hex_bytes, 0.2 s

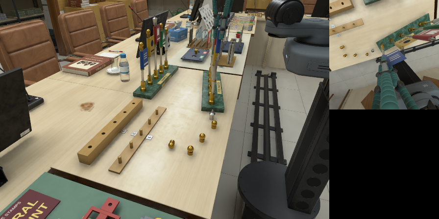R 213 207 903, -2 100 -1, -9 1 100, 17. Base. Camera 535, 0 52 86, 100 0 0

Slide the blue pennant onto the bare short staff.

7FE804836800800800E45800800800
